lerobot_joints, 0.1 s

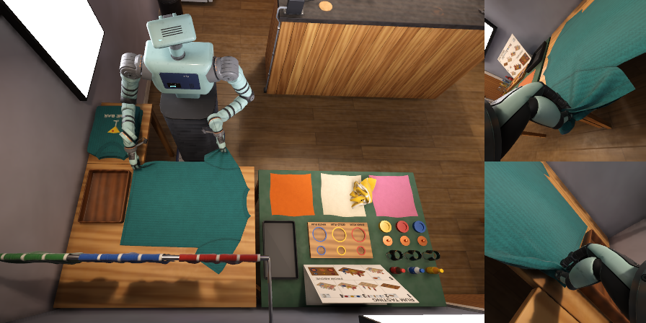R joints -1 23 -6 117 37 -84 40, 406 -278 39, 1 0 -100, 100 -1 1, 0, tips 18 38 102, 20 50 105, 3 48 105. L joints -10 25 -35 131 13 -108 97, 291 202 28, 1 1 -100, -90 -44 -1, 0, tips 12 -39 102, 15 -46 104, 2 -45 104. Torso joints 315. Base. Camera 949 266 1495, -37 4 -93, 0 100 4
{"right_j1.pos": -1.4, "right_j2.pos": 22.6, "right_j3.pos": -6.0, "right_j4.pos": 116.6, "right_j5.pos": 37.4, "right_j6.pos": -84.4, "right_j7.pos": 40.4, "right_grip.pos": 0, "right_thumb_x.pos": 17.8, "right_thumb_y.pos": 37.9, "right_thumb_z.pos": 101.8, "right_index_x.pos": 20.2, "right_index_y.pos": 49.6, "right_index_z.pos": 105.1, "right_middle_x.pos": 3.2, "right_middle_y.pos": 47.7, "right_middle_z.pos": 104.6, "left_j1.pos": -10.0, "left_j2.pos": 24.7, "left_j3.pos": -35.4, "left_j4.pos": 131.1, "left_j5.pos": 12.6, "left_j6.pos": -108.5, "left_j7.pos": 97.4, "left_grip.pos": 0, "left_thumb_x.pos": 11.6, "left_thumb_y.pos": -38.5, "left_thumb_z.pos": 101.6, "left_index_x.pos": 15.3, "left_index_y.pos": -46.3, "left_index_z.pos": 104.3, "left_middle_x.pos": 2.5, "left_middle_y.pos": -44.7, "left_middle_z.pos": 103.9, "t1.pos": 314.9, "forward.pos": 0.0, "left.pos": 0.0, "turn_left.pos": 0.0}

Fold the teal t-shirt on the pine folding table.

{"right_j1.pos": -5.1, "right_j2.pos": 22.7, "right_j3.pos": -6.1, "right_j4.pos": 120.5, "right_j5.pos": 37.1, "right_j6.pos": -85.1, "right_j7.pos": 40.8, "right_grip.pos": 0, "right_thumb_x.pos": 16.8, "right_thumb_y.pos": 60.1, "right_thumb_z.pos": 89.4, "right_index_x.pos": 16.2, "right_index_y.pos": 30.0, "right_index_z.pos": 95.9, "right_middle_x.pos": 4.2, "right_middle_y.pos": 38.4, "right_middle_z.pos": 99.6, "left_j1.pos": -13.6, "left_j2.pos": 26.7, "left_j3.pos": -36.5, "left_j4.pos": 133.9, "left_j5.pos": 11.4, "left_j6.pos": -107.0, "left_j7.pos": 97.3, "left_grip.pos": 0, "left_thumb_x.pos": 16.5, "left_thumb_y.pos": -60.3, "left_thumb_z.pos": 88.5, "left_index_x.pos": 16.8, "left_index_y.pos": -29.5, "left_index_z.pos": 96.0, "left_middle_x.pos": 4.1, "left_middle_y.pos": -36.4, "left_middle_z.pos": 100.1, "t1.pos": 314.9, "forward.pos": -0.1, "left.pos": 0.1, "turn_left.pos": 0.0}
